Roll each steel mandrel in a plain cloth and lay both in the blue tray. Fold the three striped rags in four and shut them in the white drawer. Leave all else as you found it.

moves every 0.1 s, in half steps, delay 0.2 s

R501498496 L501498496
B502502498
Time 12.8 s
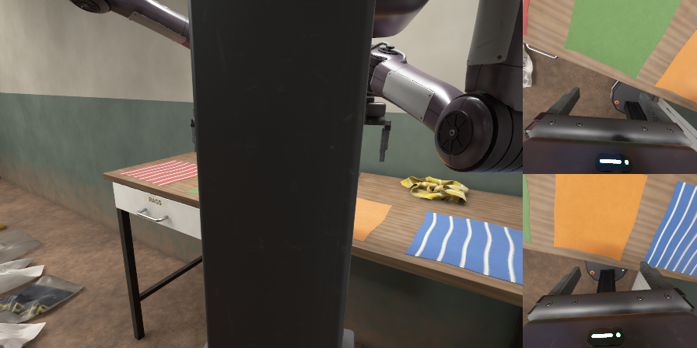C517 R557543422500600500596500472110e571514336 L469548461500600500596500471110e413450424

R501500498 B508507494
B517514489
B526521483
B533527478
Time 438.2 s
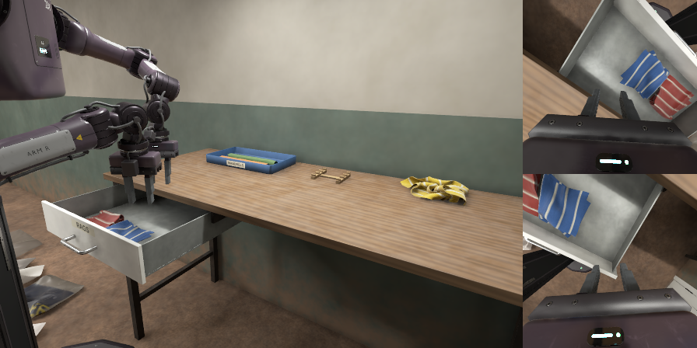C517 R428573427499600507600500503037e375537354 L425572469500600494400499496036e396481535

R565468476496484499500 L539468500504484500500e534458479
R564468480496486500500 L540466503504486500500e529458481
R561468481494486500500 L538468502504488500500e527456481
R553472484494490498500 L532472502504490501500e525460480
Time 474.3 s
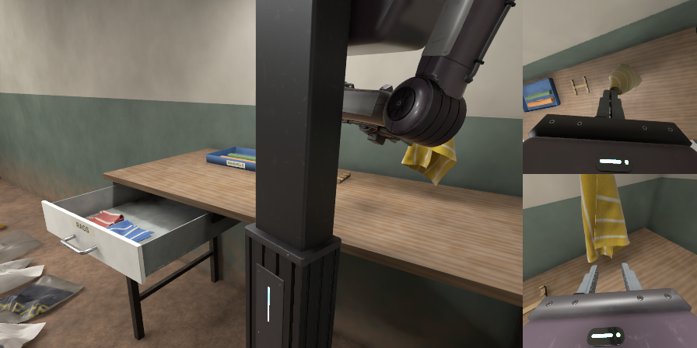C517 R605540465580544540545500411043e564510366 L631488483503595531557524422002e565394487

hold
hold
hold
hold
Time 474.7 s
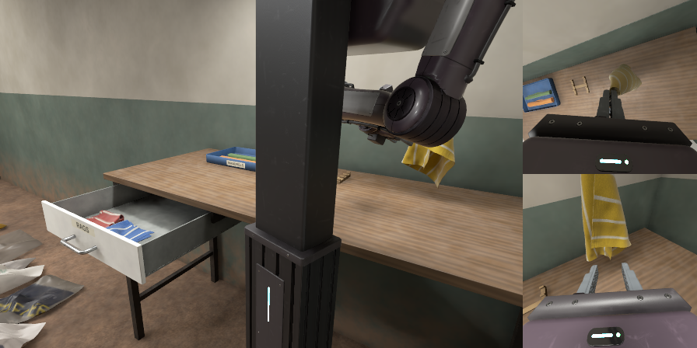C517 R605540465580544540545500411043e564510366 L631488483503595531557524422002e565394487

hold
hold
hold
hold
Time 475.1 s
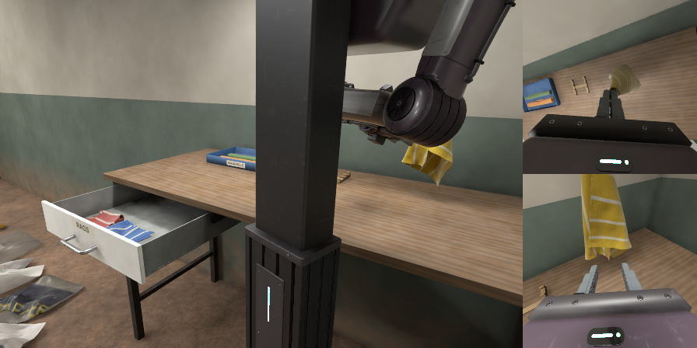C517 R605540465580544540545500411043e564510366 L631488483503595531557524422002e565394487

hold
hold
hold
hold
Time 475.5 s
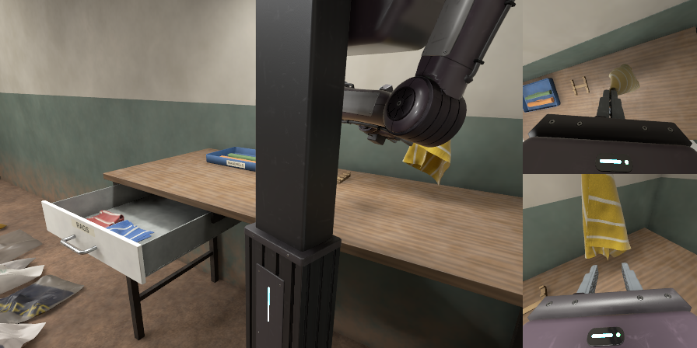C517 R605540465580544540545500411043e564510366 L631488483503595531557524422002e565394487

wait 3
L499498497499498502500
L498500499497496503500
L498500499497496503500
L498500499496494505500
L497502497495492507500
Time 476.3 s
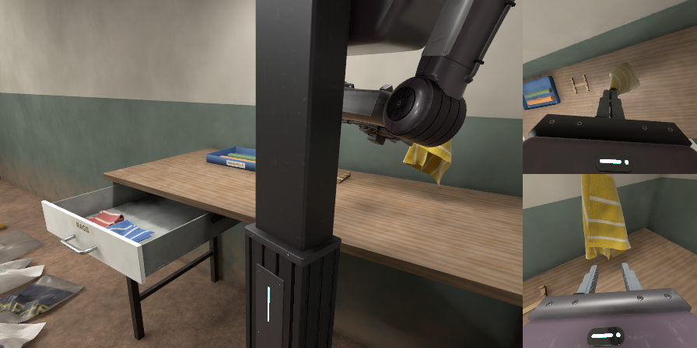C517 R605540465580544540545500411043e564510366 L631488483500595530559524423002e566395487

L499502497493492506500
L499500497493492508500
L498500499493490508500
L498502499493490508500
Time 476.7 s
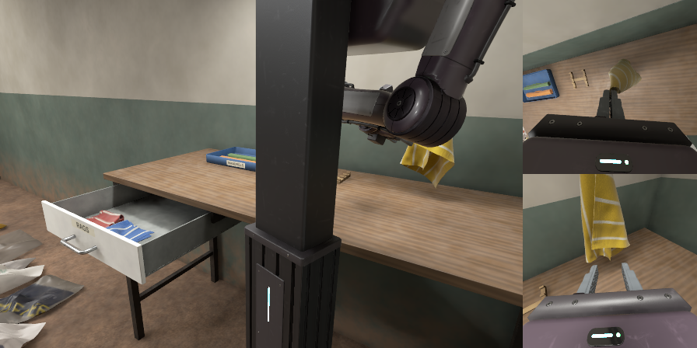C517 R605540465580544540545500411043e564510366 L631488483493597525562524425002e568397486

L496502499493490508500
L496500499493490508500
L498500499493492508500e512508485
L499502497493492508500
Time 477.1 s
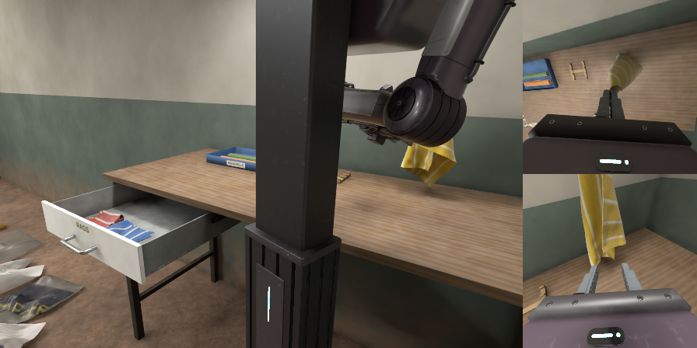C517 R605540465580544540545500411043e564510366 L631489483486597518566523428002e571399485

L499502497493490508500e514508480
L496502499493490508500
L496500499493490506500
L496500499493490508500
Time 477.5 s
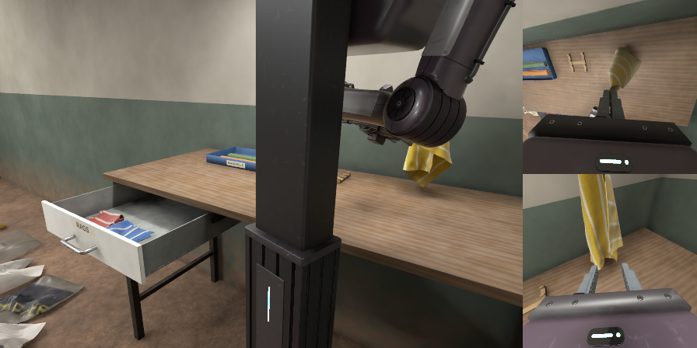C517 R605540465580544540545500411043e564511366 L631490483479597511569523432002e573401481

L498500499493490508500e518512475
L499500497493492508500
L499500497493492506500
L497500497496492505500
